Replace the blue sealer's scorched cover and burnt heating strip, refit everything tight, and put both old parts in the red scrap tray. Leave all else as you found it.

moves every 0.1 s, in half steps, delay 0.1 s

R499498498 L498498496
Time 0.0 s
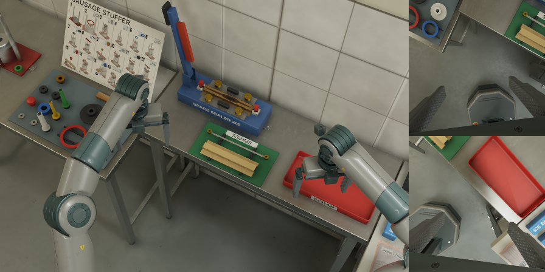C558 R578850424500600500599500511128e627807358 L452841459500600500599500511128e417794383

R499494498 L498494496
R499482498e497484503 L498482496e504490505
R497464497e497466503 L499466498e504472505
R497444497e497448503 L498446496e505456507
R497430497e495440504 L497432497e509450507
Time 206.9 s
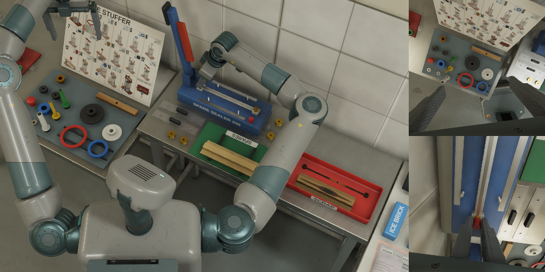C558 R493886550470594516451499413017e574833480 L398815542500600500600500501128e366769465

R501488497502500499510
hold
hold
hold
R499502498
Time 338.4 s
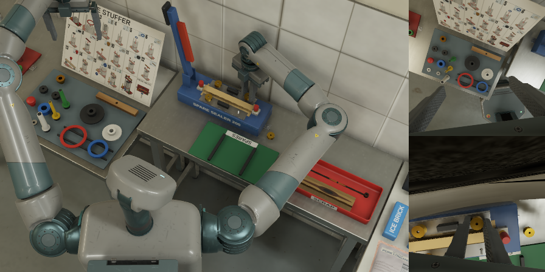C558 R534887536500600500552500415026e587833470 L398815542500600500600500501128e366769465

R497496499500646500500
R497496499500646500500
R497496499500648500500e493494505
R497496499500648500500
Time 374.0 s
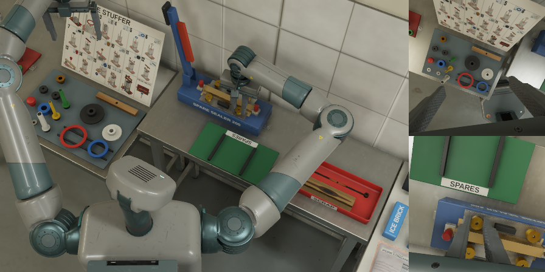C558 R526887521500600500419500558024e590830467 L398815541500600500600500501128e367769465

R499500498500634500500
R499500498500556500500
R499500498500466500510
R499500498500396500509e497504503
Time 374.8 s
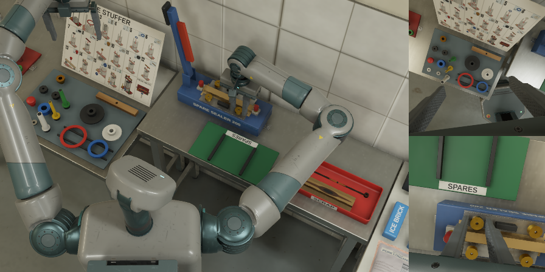C558 R526887521500600500404500529033e590831467 L398815542500600500600500501128e366769465

R497498499500350500500e497504503
R497498497500350500500
R499496498500350500500
R499498498500350500500
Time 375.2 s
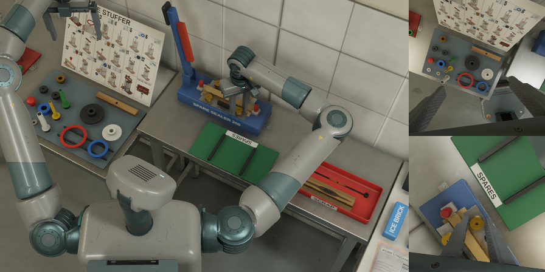C558 R525887521500600500415500448033e590832467 L398815541500600500600500501128e366769465

R499498498500350500500
R499498498500352500500
R499498498500352500500e500504500
R499498498500350500500
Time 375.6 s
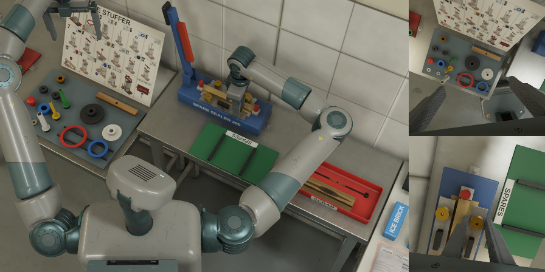C558 R525887521500600500481500402033e590833467 L398815542500600500600500501128e366769465

R499498498500350500500
R499498498500350500500
R499498498500350500500
R499498498500350500500e497504503
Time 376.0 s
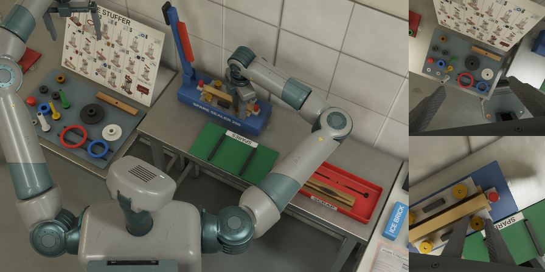C558 R526887521500600500560500420033e590834467 L398815541500600500600500501128e367769465

R499498498500350500500
R498498496500352500500
R498498496500352500500
R499498498500350500500
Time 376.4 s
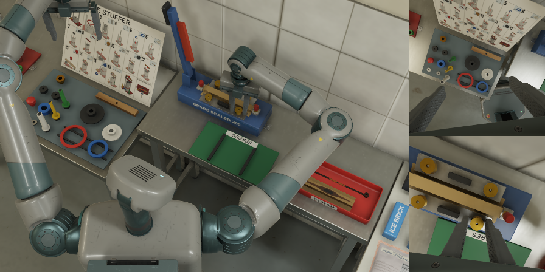C558 R526887521500600500600500491033e590835467 L398815541500600500600500501128e366769465

R499498498500358500500e495500504
R499498498500396500500
R499496498502442499500
hold
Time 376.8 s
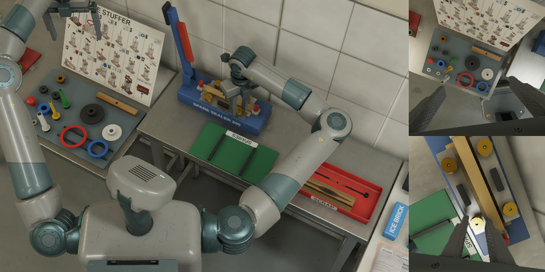C558 R526887521499600500585501552033e590835467 L398815542500600500600500501128e367769465

hold
hold
hold
R498498496500546500483
R498498496500592500500
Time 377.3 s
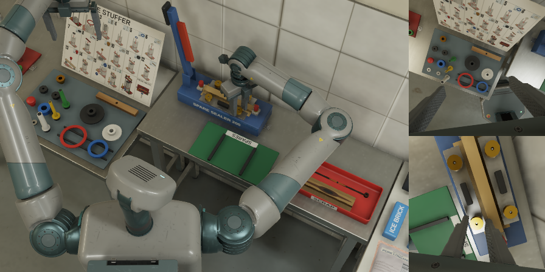C558 R526887521500600500584500554033e590834467 L398815541500600500600500501128e367769465

R499498498500632500500
R499498498498644501500
R499498498498648501500
R499498498500650500500e495494504
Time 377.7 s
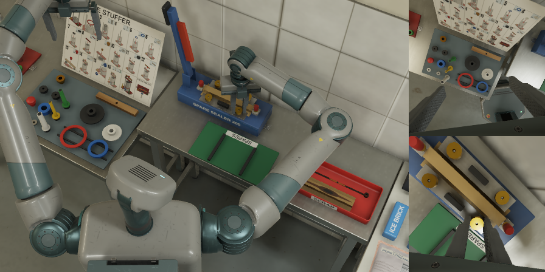C558 R526887521500600500599500489026e590835467 L398815541500600500600500501128e367769465

R499498498500650500500
R499498498500650500500
R499498498500650500500
R499498498500650500500e495494504
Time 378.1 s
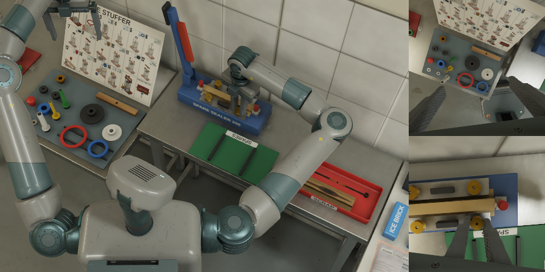C558 R526887521500600500558500419026e590834467 L398815541500600500600500501128e366769465

R499498498500650500500
R499498498500650500500
R497498499500650500500
R497498499500650500500e498492501
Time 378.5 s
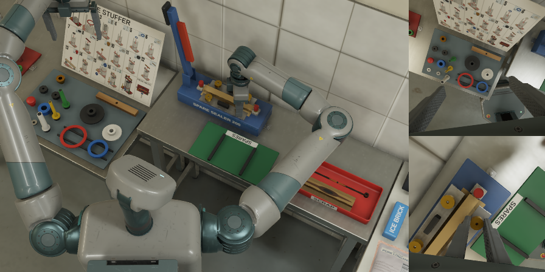C558 R526887521500600500479500402026e590833467 L398815541500600500600500501128e366768465

R497498499500650500500
R497498499500650500500
R499498498500648500500
R499498498500648500500
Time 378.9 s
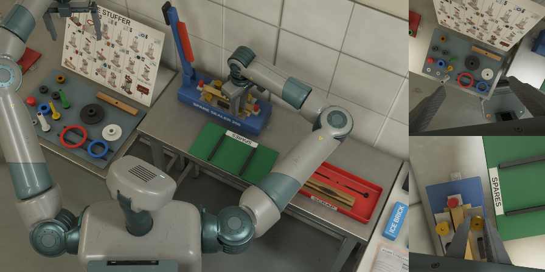C558 R526887521500600500413500450026e590831467 L398815541500600500600500500128e367769465

R499498498500650500500
R499498498500650500500e498490501
R499498498500650500500
R499498498500650500500
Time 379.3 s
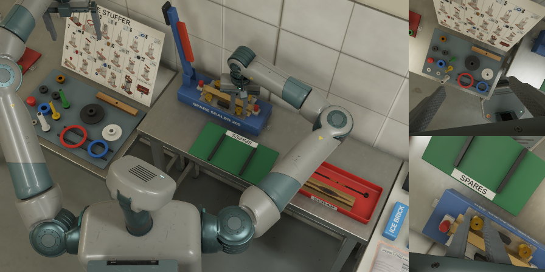C558 R526887521500600500405500531026e590830467 L398815541500600500600500501128e366769465

R499498498500650500500
R499498498500634500500
R499498498500556500500
R499498498500468500510
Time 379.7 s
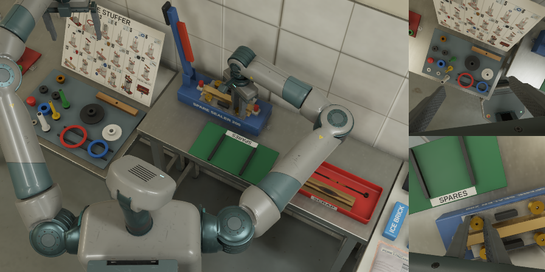C558 R525887521500600500455500589026e590830467 L398815542500600500600500501128e366769465

R499498498502396499507
R499498498500364500500e497506503
R497498499500354500500
R497496499500352500500
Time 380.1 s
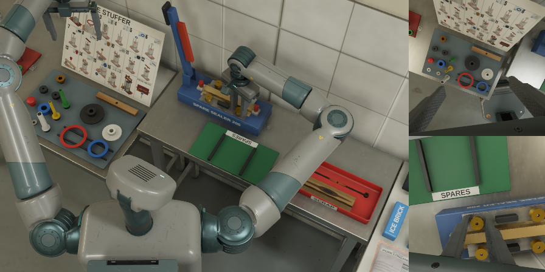C558 R526887521500600500417500556033e590831467 L398815542500600500600500501128e366769465

R497496499500350500500
R499498498500350500500e497506503
R499498498500350500500
R499498498500350500500
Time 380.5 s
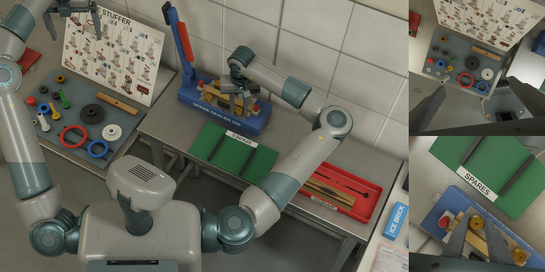C558 R525887521500600500403500477033e590832467 L398815542500600500600500501128e366769465

R499498498500350500500
R499498498500350500500e500502500
R499498498500352500500
R499498498500352500500
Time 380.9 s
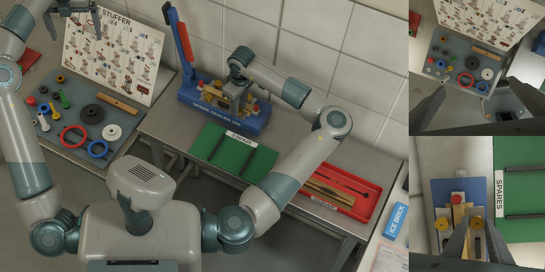C558 R525887521500600500452500412033e590832467 L398815542500600500600500501128e367769465

R498498496500350500500
R498498496500350500500
R499498498500350500500
R499498498500350500500
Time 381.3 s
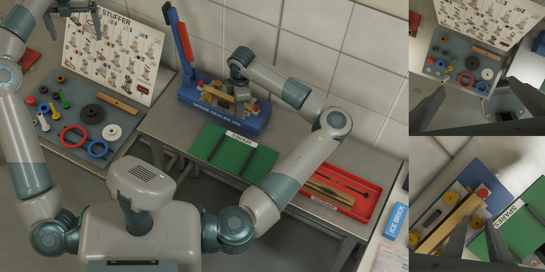C558 R525887521500600500533500405033e590834467 L398815541500600500600500501128e367769465

R499498498500350500500e497504503
R499498498500350500500
R499498498500352500500
R499498498500352500500
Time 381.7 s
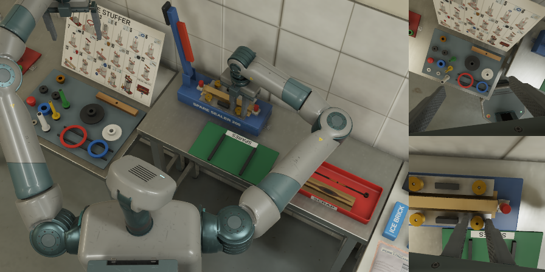C558 R525887521500600500592500461033e590834467 L398815541500600500600500501128e366769465

R499498498500350500500
R499498498500366500500e495500504
R499498498500442500500
R499498498500532500483
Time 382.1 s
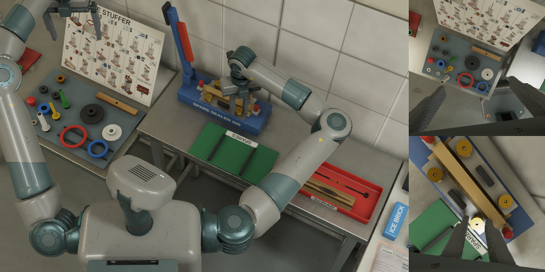C558 R526887521500600500593501538033e590835467 L398815542500600500600500501128e366769465

R498496496500604500500
R498498496500636500500
R499498498500648500500
R499498498499650498500e495494504
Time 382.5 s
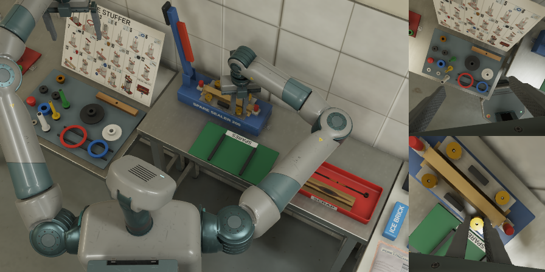C558 R526887521499600500599501489025e590835467 L398815542500600500600500501128e366769465

R498498496499650498500
R498496496499650498500
R499496498500650500500
R499496498500650500500
